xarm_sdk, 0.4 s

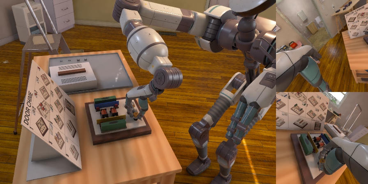R 667 -126 66, 0 -1 -100, 28 -96 1, 13, tips 21 42 153, 33 74 154, 8 76 153. L 617 292 294, 0 0 -100, -100 -9 0, 119, tips 22 14 152, 30 -130 154, 6 -130 154. Base. Camera 1180 470 732, -54 -62 -57, -78 63 5
right.set_servo_cartesian([667.1, -126.0, 66.0, 179.5, 0.1, 16.3])
right.set_gripper_position(92)
right.move_thumb(21.2, 42.0, 152.6)
right.move_index(33.3, 74.4, 154.2)
right.move_middle(8.5, 76.3, 153.5)
left.set_servo_cartesian([617.0, 291.8, 294.2, -179.8, -0.2, -84.9])
left.set_gripper_position(850)
left.move_thumb(21.5, 13.6, 151.9)
left.move_index(29.9, -129.6, 153.6)
left.move_middle(5.8, -130.2, 154.5)
base.move(0.0, 0.0, 0.0)

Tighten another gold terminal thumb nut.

right.set_servo_cartesian([667.1, -126.6, 66.2, 179.5, 0.5, 16.3])
right.set_gripper_position(123)
right.move_thumb(20.9, 39.1, 152.4)
right.move_index(33.3, 76.9, 154.3)
right.move_middle(8.4, 78.6, 154.0)
left.set_servo_cartesian([617.2, 291.1, 294.3, -179.8, -0.1, -84.9])
base.move(0.1, 0.1, 0.0)
